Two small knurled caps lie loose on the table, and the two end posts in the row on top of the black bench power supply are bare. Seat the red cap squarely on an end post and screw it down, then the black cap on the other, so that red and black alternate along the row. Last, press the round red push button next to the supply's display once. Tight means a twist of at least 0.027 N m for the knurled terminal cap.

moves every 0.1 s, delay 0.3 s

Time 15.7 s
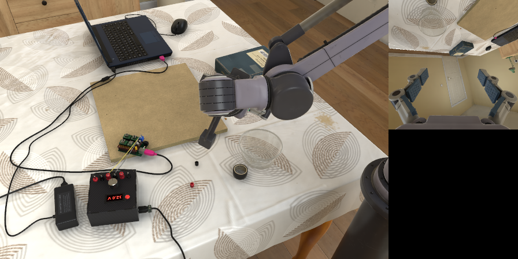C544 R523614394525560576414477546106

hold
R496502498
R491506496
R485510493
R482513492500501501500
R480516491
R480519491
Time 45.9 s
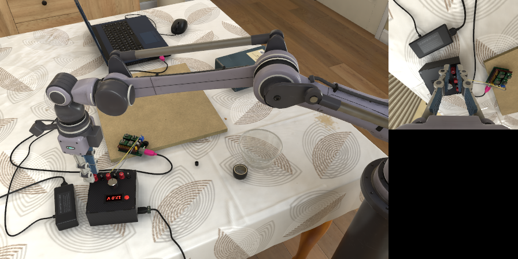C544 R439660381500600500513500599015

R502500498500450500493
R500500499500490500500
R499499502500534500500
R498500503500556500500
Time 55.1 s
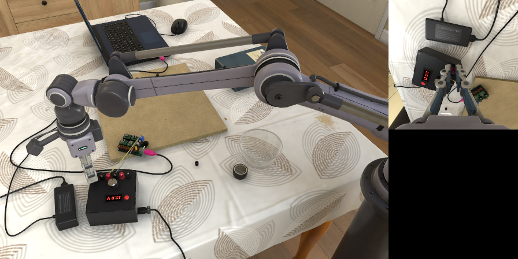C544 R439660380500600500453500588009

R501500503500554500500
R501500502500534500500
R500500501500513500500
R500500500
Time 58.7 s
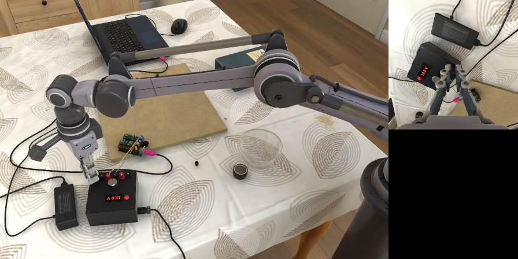C544 R440660380500600500437500577009

R501500504500560500500
R501500503500552500506
R500500500500511500500
R499500498501467500500
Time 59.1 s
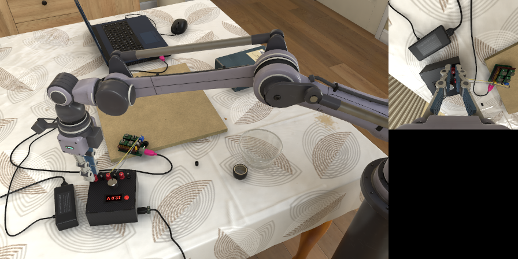C544 R439660382500600499531501595009

R499500496500444500500
R500500496500440500500
R501500496500440500500
R501500496500439500500
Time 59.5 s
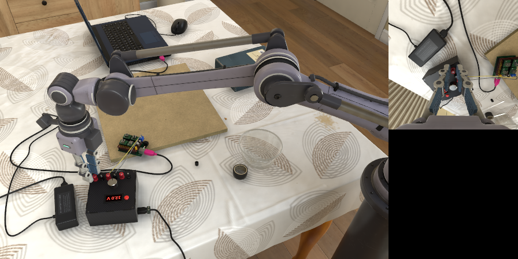C544 R439660382499600500539500592015

R502500497500439500500
R502500498500447500492
R500500500500489500500
R498500502500534500500
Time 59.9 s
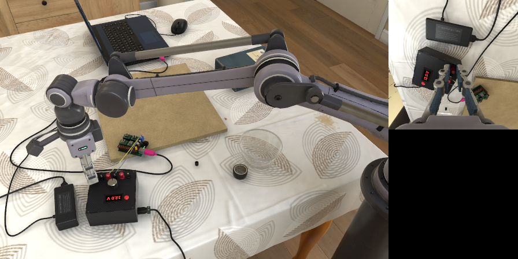C544 R440660380500600499443500582015

R498500503500556500500
R499500503500560500500
R499500504500560500500
R500500504500556500500
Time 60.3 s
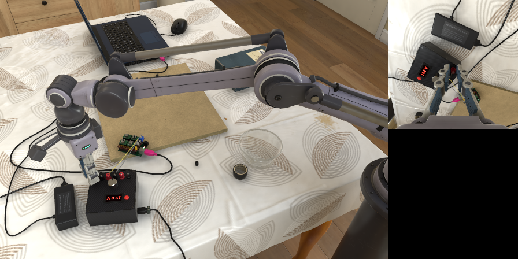C544 R440660380500600500437500577015

R500500502500535500500
R500500501500513500500
hold
hold
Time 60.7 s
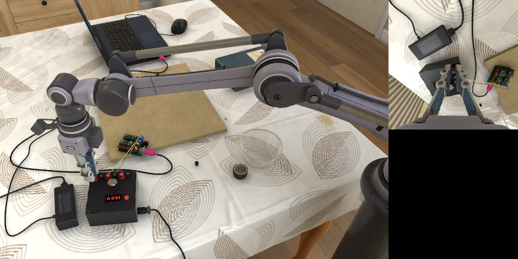C544 R439660382499600500524500597009

R500500500500507500500
R500500501500515500500
R500500501500519500500
R500500501500519500500
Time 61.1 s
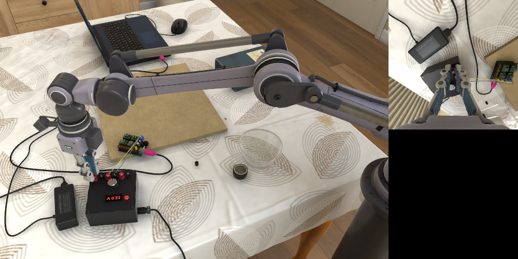C544 R439660382500600500530500595009

R501500501500518500500
R501500501500517500500
R501500501500511500500
R500500500
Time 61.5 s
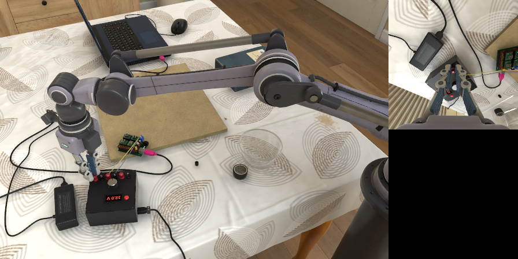C544 R439660382500600500552500586009

hold
hold
R500500500500497500505
R500500499500491500500
R499500498500474500500
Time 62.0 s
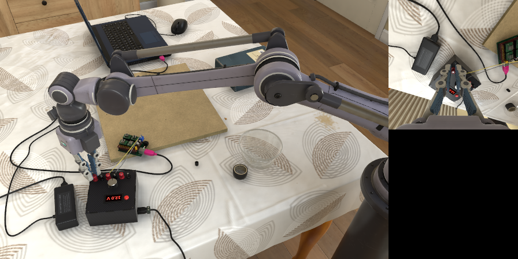C544 R440660382500600500565500576009

R499500497500456500500
R499500497500448500500
R499500497500448500500
R500500497500457500500
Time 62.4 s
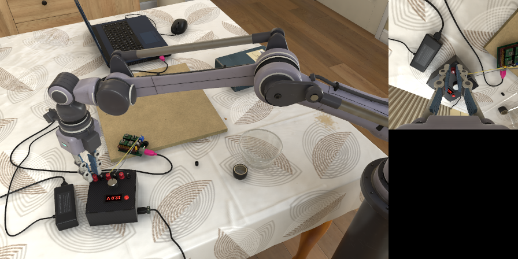C544 R440660382500600500550500587014

R501499498500469500493
R500499499500483500500
R500500500
hold
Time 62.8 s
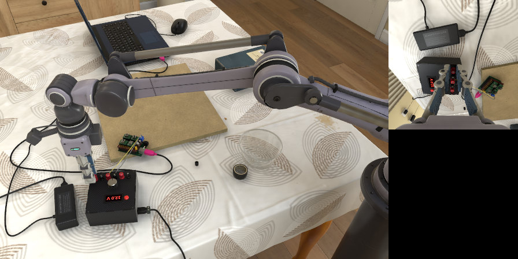C544 R439660381500600500481500598014

R500500500500501500500
R500500501500508500497
R500500501500515500500
R500500501500519500500
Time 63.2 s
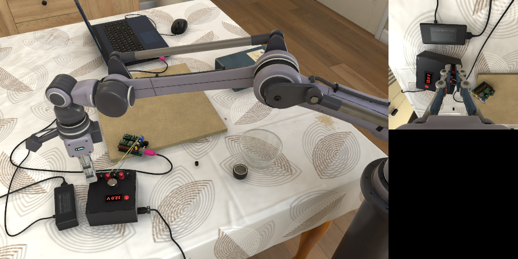C544 R439660381500600500466500594009

R500500501500519500500
R500500502500519500500
R500500501500517500500
R500500501500511500500
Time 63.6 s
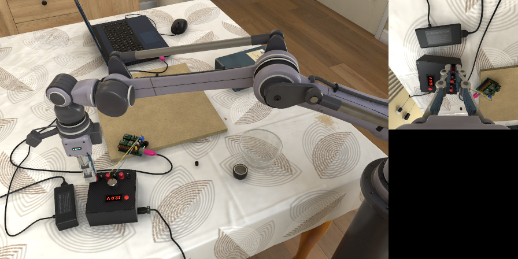C544 R439660381500600500484500599009

hold
hold
R500500501501507500500
R500500501501515500500
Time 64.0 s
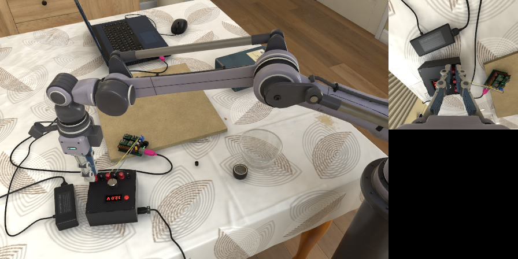C544 R439660381500600499507501600009

R500500501500519500500
R500500501500519500500
R500500501500519500500
R500500501500517500500
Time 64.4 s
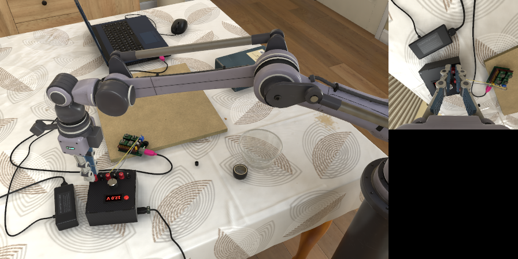C544 R439660381500600500515500599009

R500500501500511500500
hold
hold
R500500500500497500506
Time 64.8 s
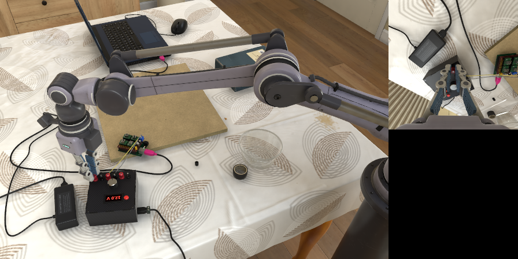C544 R439660382500600500542500591009

R500500500500491500500
R500500498500474500500
R499500497500456500500
R499500496500447500500
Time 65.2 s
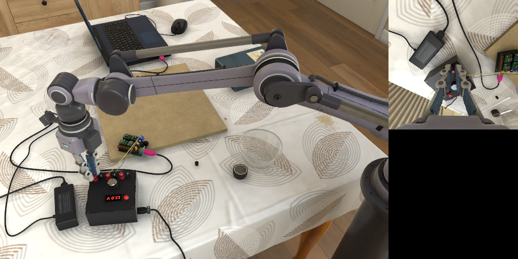C544 R439660382500600500547500588009

R500500497500448500500
R501500497500457500500
R501500498500469500493
R501500499500483500500
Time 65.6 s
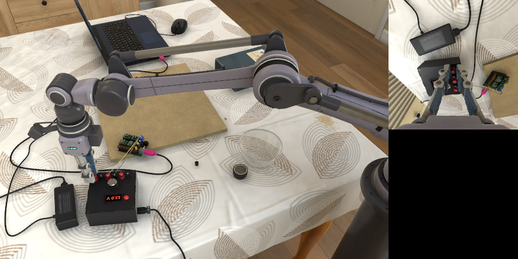C544 R439660381500600500493500600015

hold
R500500500500499500497
R500500500500501500500
R500500500500508500500
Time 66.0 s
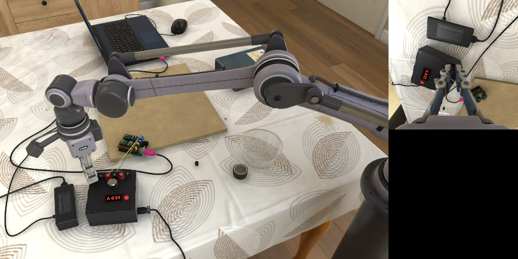C544 R440660380500600500448500585009

R499500501500515500500
R499500501500519500500
R499500501500519500500
R500500501500519500500
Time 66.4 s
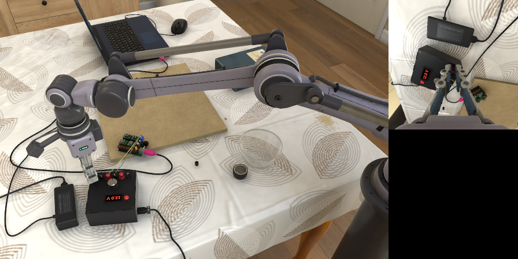C544 R440660380500600500451500587009

R500500501500517500500
R500500501500511500500
hold
hold
